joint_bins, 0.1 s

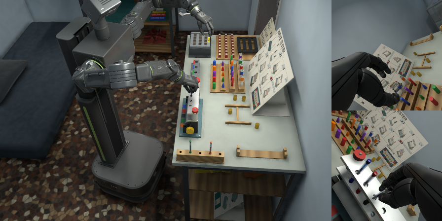R joints 124 20 -125 118 64 -38 79, 469 26 196, 3 3 -100, 81 58 5, 0, tips 12 33 104, 20 47 106, 5 45 104, -9 34 52, -18 33 47. L joints 106 103 -90 122 101 -48 -7, 439 375 293, 31 -15 -94, -85 40 -34, 41, tips 12 -13 104, 20 -66 105, 5 -66 105, -8 -34 55, -18 -33 50. Torso joints 701. Base. Camera 831 -978 1190, -31 62 -72, 92 38 -7

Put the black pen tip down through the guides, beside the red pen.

128 128 128 128 127 128 129 0 128 128 128 128 128 128 128 128 128 128 128 128 128 128 128 128 128 128 128 128 128 128 129 128 128 128 128 128 128 128 128 128 128 128 128 128 128 128 128 128 128 128
